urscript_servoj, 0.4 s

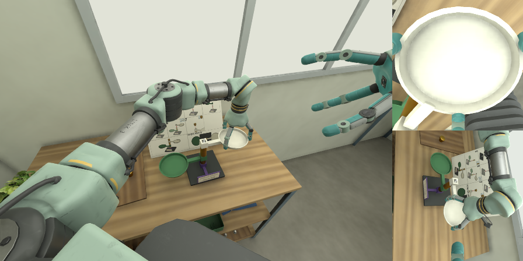R joints 81 35 -38 96 -95 106 -163, 465 -75 1352, -9 84 -54, 95 24 20, 142, tips 0 -82 147, 71 41 147, -71 41 147. L joints 88 14 -95 58 -120 101 -58, 628 98 1024, 0 -1 -100, 33 -94 1, 125, tips 0 74 147, 59 -33 147, -61 -34 147. Torso joints 477. Base. Head 25 42. Camera 104 34 1519, 67 32 -67, 42 -91 0
servoj([1.4205, 0.6139, -0.6606, 1.6831, -1.6504, 1.8573, -2.8535]) # right
rq_move(0) # right
set_thumb([0.000, -0.082, 0.147]) # right
set_index([0.071, 0.041, 0.147]) # right
set_middle([-0.071, 0.041, 0.147]) # right
servoj([1.5391, 0.2364, -1.6507, 1.0062, -2.0933, 1.7699, -1.0095]) # left
rq_move(31) # left
set_thumb([0.000, 0.074, 0.147]) # left
set_index([0.059, -0.033, 0.147]) # left
set_middle([-0.061, -0.034, 0.147]) # left
set_torso([0.477])
set_base([0.000, 0.000, 0.0000])
set_head([0.4370, 0.7321])

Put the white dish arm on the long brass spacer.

servoj([1.5978, 0.2423, -1.6545, 1.0211, -2.0736, 1.8184, -1.0235]) # left
rq_move(15) # left
set_thumb([0.000, 0.079, 0.147]) # left
set_index([0.064, -0.036, 0.148]) # left
set_middle([-0.065, -0.036, 0.148]) # left
set_base([0.000, 0.000, -0.0004])
set_head([0.4397, 0.7309])
